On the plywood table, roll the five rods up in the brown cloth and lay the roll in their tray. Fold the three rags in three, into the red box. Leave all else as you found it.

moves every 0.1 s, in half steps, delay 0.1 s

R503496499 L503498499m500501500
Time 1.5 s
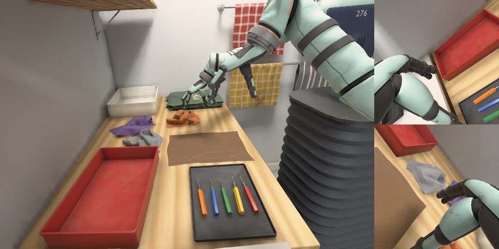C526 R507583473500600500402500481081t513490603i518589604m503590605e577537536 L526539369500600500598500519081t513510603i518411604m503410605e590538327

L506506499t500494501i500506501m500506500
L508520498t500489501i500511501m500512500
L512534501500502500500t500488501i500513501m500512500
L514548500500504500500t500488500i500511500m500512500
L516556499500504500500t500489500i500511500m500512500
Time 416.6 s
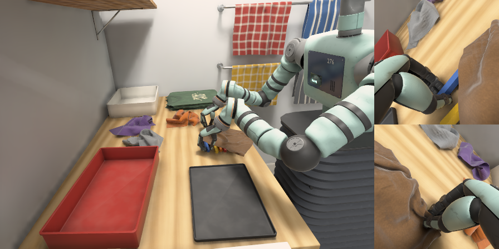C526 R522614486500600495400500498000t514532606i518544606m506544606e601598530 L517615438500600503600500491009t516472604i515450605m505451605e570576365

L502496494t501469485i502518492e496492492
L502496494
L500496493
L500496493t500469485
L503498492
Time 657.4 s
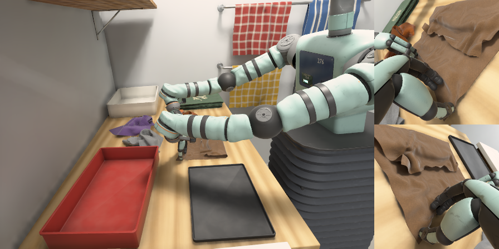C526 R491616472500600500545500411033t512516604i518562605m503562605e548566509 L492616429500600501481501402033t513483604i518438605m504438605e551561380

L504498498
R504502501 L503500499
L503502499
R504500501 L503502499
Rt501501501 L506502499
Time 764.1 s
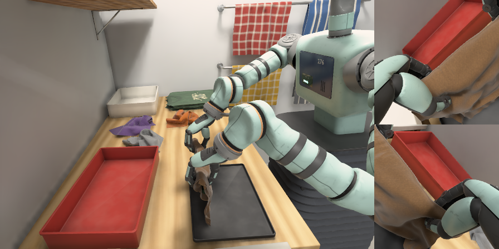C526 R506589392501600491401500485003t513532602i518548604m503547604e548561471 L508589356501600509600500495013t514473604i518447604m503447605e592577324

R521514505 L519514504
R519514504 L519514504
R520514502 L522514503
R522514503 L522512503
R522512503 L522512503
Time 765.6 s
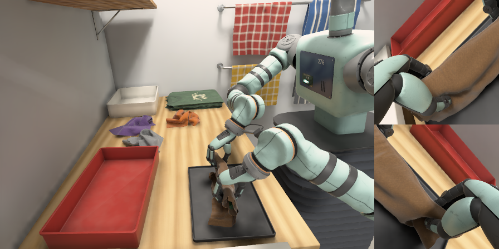C526 R523604393501600491401500485002t513532602i518548604m503547604e554573474 L525604357501600509600500495013t514473604i518447604m503447605e611586324

R523512502 L523512502
R523510502 L524510504
R524510504 L522508503
R518508505 L518506503
R512504504 L513504502
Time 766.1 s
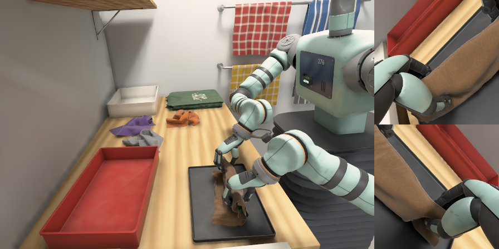C526 R529608393501600491401500485002t513532602i518548604m503547604e557577475 L531608357501600509600500495013t514473604i518447604m503447605e618588325

hold
R503498502
R502498501
hold
hold
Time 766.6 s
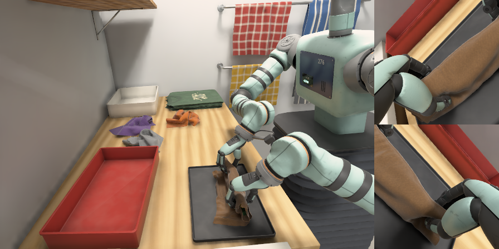C526 R531609393501600491401500485002t513533602i518548604m503547604e557578475 L532609357501600509600499494013t514473604i518447604m503447605e620588325

hold
R503498502501500498500 L503498502
R506500502 L506500502499500497500
R508500503501498496500 L508502503501500496500
R509502501500498493500 L508502503501500496500
R509504501500500493500 L509504501500500493500
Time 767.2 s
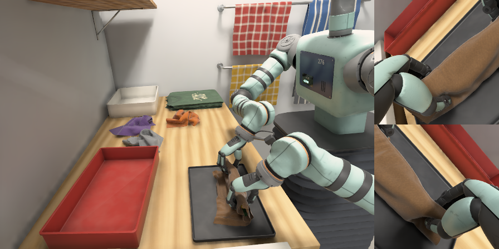C526 R531610393503600492401502484002t513533602i518548604m503547604e558578475 L533610358503600509600498494013t514473604i518447604m503447605e620588325

R509502501502500494500 L509504501500500493500
R509502501502500494500 L509502501500500493500t499495499
R508504503500500493500 L509504501500500493500
R508506503501500491500e498496499 L508504503501500491500m500503500
R508508503502500490500 L508504503500500490500i500502500
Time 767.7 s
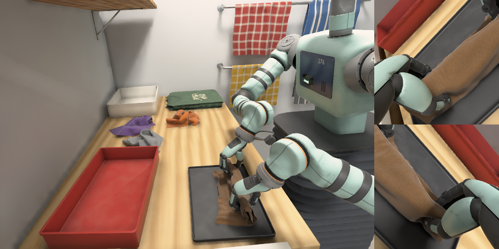C526 R534611393510599493402509484002t513532602i518547604m504546604e558578474 L535612357510599510599491495011t514471603i518447604m503448605e619587324

R506510502501500488500 L504504501501500488500t500496499i500503500
R505510503501500488500 L504504501501500488500t500495499m500503499
R502510504502500490500 L504502501501500491500
R501512503501500491500 L502504501502500494500
Rt501504499 L502502501501500496500t500493498i500503499m500504499
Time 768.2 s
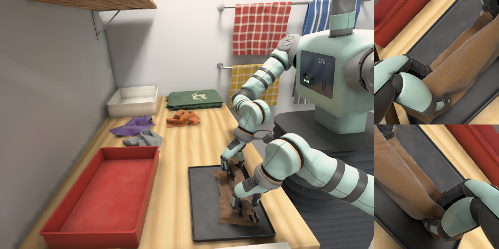C526 R535612393520598494403518484000t513530603i517543602m504542601e558577473 L537613358519598511598481494011t513472604i518448605m503449605e616585322

Lt500493498
hold
hold
hold
Lt500501500i500498501m500501499
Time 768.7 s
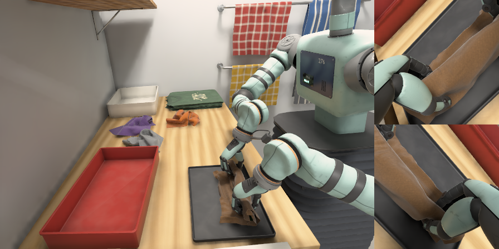C526 R535612393522597494403520484000t513529603i517541601m504541600e558577473 L537613358521597511598480494013t513473604i518448604m503448606e616584322

Lt500497499i499500500m500502499
R502508504 Lt500492498i499503499m501504498
Lt500491498
hold
hold
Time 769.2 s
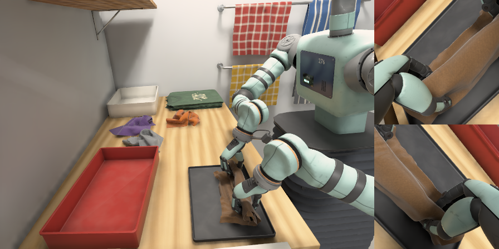C526 R535612393522597494403520484001t513529604i517542601m504543601e558577473 L537613358521597511598479494013t513474604i517448604m504449605e616584322

hold
hold
hold
hold
hold
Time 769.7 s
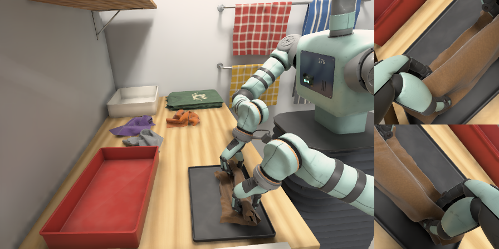C526 R535612393522597494403520484001t513529603i517542601m504543601e558577473 L537613358521597511598479494012t513473604i517449604m504449605e616584322

Lm500503499
hold
hold
R501506503 L497502501
R499504502501502498500 L496502499
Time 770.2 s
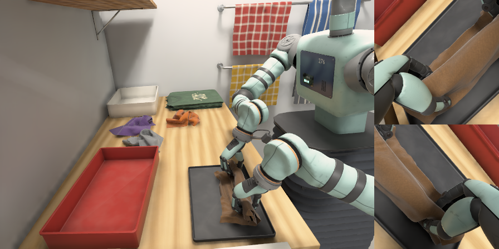C526 R535612393522597494403520484001t513529603i517542601m504543601e558577473 L537613358521597511598479494012t513473604i517449604m504449605e616584322

hold
L500500500
R503504502
hold
hold
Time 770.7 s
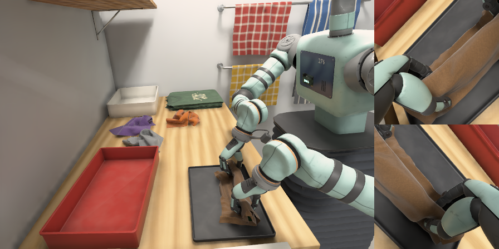C526 R535612393522597494403521485001t513531603i517544602m504544602e558577472 L536613357521597511598479494013t513474604i517449604m504449605e615584322

R501506503499500502500 L499500502501500503500
R496504502499500504500t500494502i500511504m500512504 L494500501499500504500t500501500i500494502m499495501
R494502501t499476504i500527505m500525505 L494500501499500504500t500519502i501479503m499483502
R494500501499500504500t500467502i500534502m500534502 L494500501499500504500t500530501i501469501m500473501
R496498502499500504500t500470499i500528498m500525499 L494498501499500504500t500528499i500475499
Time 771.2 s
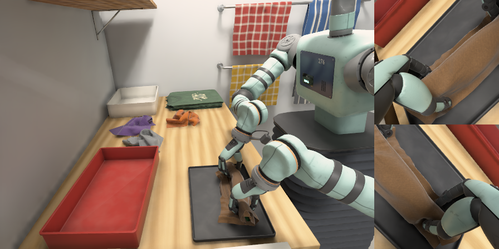C526 R534613393520598494403519485020t513524605i518557607m504556606e558577473 L535614357519598511598482494023t513478605i517441607m503443606e616585322

R496496502499500504500m500516498 L496498502i500483497m500478499
R494496501499500504500m500507498 L496500502499500504500i500493498m500480497e498510510
R493498503499500504500i500502500 L494500501i500498499m500482497e499512512
R493498503499500504500t500499500 L494500501501500503500m500487498
R494496501499500504500m500501500 L493500503499500504500i500501501m500493499
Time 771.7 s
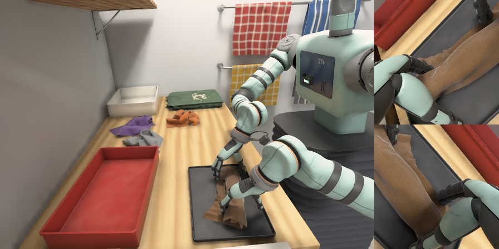C526 R532612393516598493402515485077t513494604i518585605m503584605e558577473 L534613357515598511599485494079t513505605i518414605m504412604e616586324

R496496502499500504500 L496498502m500498500
R496496502499500504500 L496498502499500502500m500501500
R496496502499500504500 L496498502499500504500i500502500m500504501
R496498502499500504500 L496496502499500504500m500507502
R494496501499500504500 L494496501499500504500m500507502
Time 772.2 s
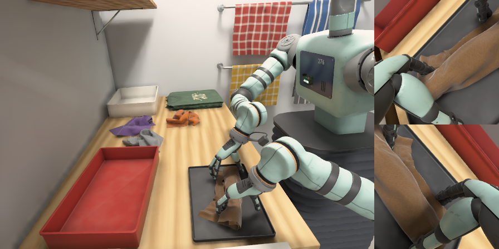C526 R530612393512599493402511485078t513494605i518585606m503584605e557577474 L532614357512599510599489494081t513506604i518415606m504409604e616587325

R494496501498500503500 L494496501
R496496502498500503500 L496496502499500504500
R496496502499500504500 L496496502
R496496502499500504500 L496496502499500504500
R496496502499500504500 L496498502
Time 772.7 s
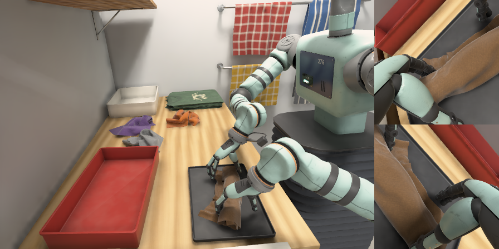C526 R528612393508599492401507485078t513494605i518585606m503584605e557576474 L530613357508599510600492494077t513506604i518416605m504415606e615588326

R494496501499500504500 L496498502499500504500
R494498501499500504500 L496496502
hold
L499496502
hold
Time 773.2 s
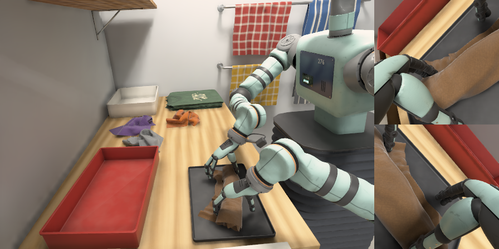C526 R526612393505600492401504485078t513494605i518585606m503584605e556576474 L528613357506599510600495494078t513506604i518416605m504415606e615589327

hold
hold
R502488501 L503490502499500502500
R502480501 L503480502
R505474503 L502472501499500502500
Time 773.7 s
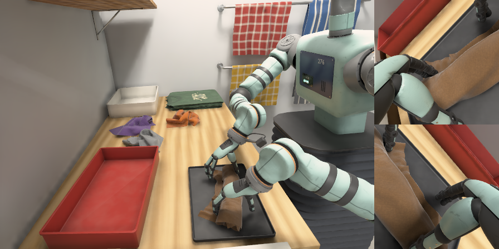C526 R526611393505600492401504485078t513494605i518585606m503584605e556576474 L528613357505599509600495494078t513506604i518416605m504415606e615589326

R508470503 L503468502498500503500
R516472501499500502500e496494499 L510470502
R525476503 L516474501501500503500
R529480503501500503500 L518480503
R532484503 L519482504501500503500
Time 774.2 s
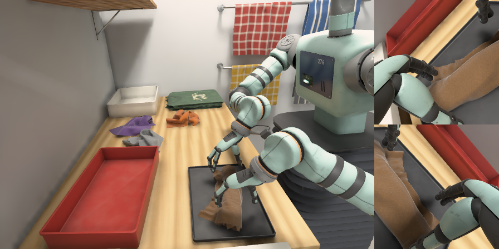C526 R529605393504600491401503485078t513494605i518585606m503584605e556575474 L530606357503600509600498494077t513506604i518416605m504415606e616586324

R532486503 L519482504
R532486503499500502500 L519484504499500502500
R531488504 L520486502499500502500
R531488504501500503500e499498497 L520486502
R525490503e490488500 L515486503
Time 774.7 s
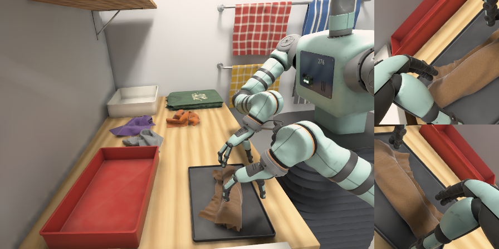C526 R537601393502600491401501485078t513494605i518585606m503584605e559579473 L535602357501600509600500494077t513506604i518416605m504415606e620585322

R516492501e490488500 L510490502499500502500
R509494501
hold
L502496501
hold
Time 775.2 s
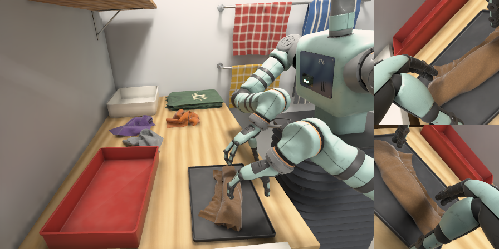C526 R541600393501600491401500485078t513494605i518585606m503584605e558577473 L537600357500600508600501494077t513506604i518416605m504415606e621584321

Li500499500
Lt514497501i501493498m500497500
Lt538471497i502484493m500486498
Lt548446483i503471483m500472493
Lt533428467i504473480m500465485
Lt501433462i503483486m500472483
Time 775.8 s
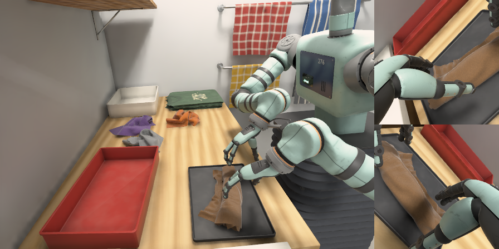C526 R541600393502600491401500485078t513494605i518585606m503584605e558577473 L537600357500600508600501494065t558470597i520393594m504394602e621584321

hold
Li500496495m500493493
Lt490493497i500497497
R501496506 Lt493496499
R497490522 L504498505
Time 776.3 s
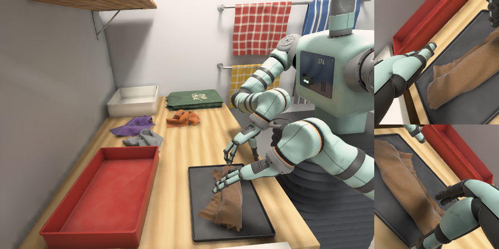C526 R541600393502600491401500485078t513494605i518585606m503584605e558577473 L537600357500600508600501494027t550415564i522379581m504371586e621584321

R492480540502498501500 L505498506499502504500i500500499
R488472560e476488549 L506498509498504506500t499499499i500499498
R483466573502496501500e452460569 L508500510498504506500
R480464581504496501500e452450576 L509502511498502506500i500499499
R480464581e469464573 L511504512498502506500t501500499e517518517
